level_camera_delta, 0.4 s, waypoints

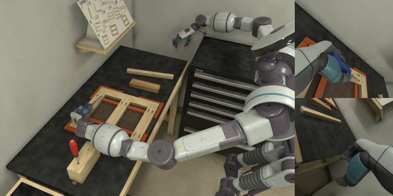R 302 1070 1857, -16 97 20, -95 -9 -30, 65, tips 21 15 153, 30 100 155, 6 100 155. L -334 1086 1118, 31 25 92, 89 -41 -19, 35, tips 27 -30 153, 28 -87 155, 6 -83 152. Base. Camera 1154, 2 66 75, 100 -3 0

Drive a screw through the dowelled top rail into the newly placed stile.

R501503502500500500500t500500500m500501500 L492490481500502502486t496462487i502524493m500514495 B500499497
